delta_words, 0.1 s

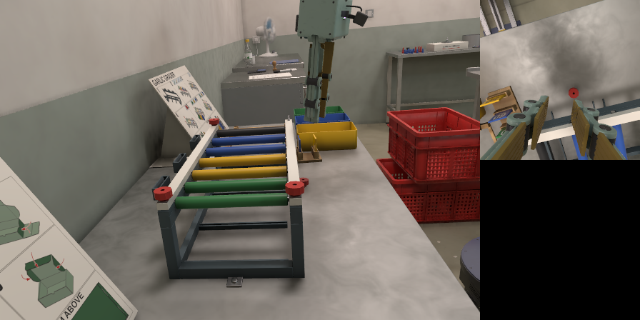R 162 188 872, -11 99 7, -49 0 -87, 39. Base. Camera 372, -3 32 95, 100 9 0

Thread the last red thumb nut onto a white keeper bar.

R left 10 down 10 near 16 ccw 16 tipleft 2 B500500500
